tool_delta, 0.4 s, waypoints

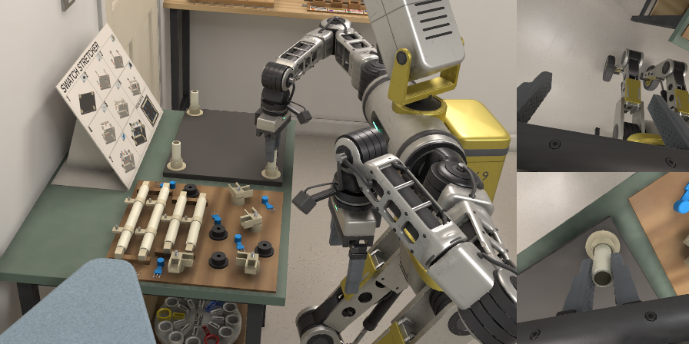R 78 845 1434, 1 100 0, -40 0 -92, 20. L 175 696 850, 0 100 0, -11 0 99, 110. Base. Camera 920, 3 53 85, 100 -5 0

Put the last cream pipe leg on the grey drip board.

R500500511500500500480
